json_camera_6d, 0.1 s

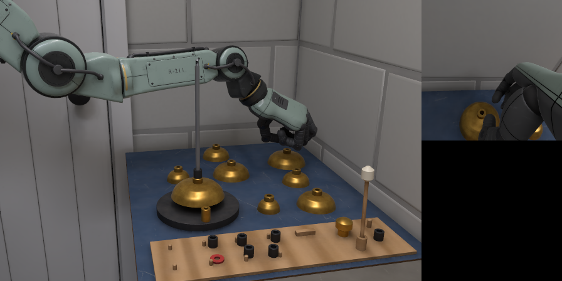R 179 8 1061, 10 73 67, 97 8 -24, 14, tips 23 33 129, 23 79 131, 8 53 90, -13 49 80. Base. Camera 400, 0 -95 -32
{"arm": {"position": [0.179, 0.008, 1.061], "rotation": [0.229, -0.677, 0.700, 0.968, 0.082, -0.237], "gripper": 0.014, "thumb": [0.023, 0.033, 0.129], "index": [0.023, 0.079, 0.131], "middle": [0.008, 0.053, 0.090], "ring": [-0.013, 0.049, 0.080]}, "base": [0.000, 0.000, 0.000]}

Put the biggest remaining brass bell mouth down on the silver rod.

{"arm": {"position": [0.180, 0.011, 1.067], "rotation": [0.229, -0.677, 0.699, 0.968, 0.081, -0.238], "gripper": 0.013, "thumb": [0.023, 0.033, 0.129], "index": [0.023, 0.079, 0.131], "middle": [0.008, 0.053, 0.090], "ring": [-0.013, 0.049, 0.080]}, "base": [0.000, 0.000, 0.000]}
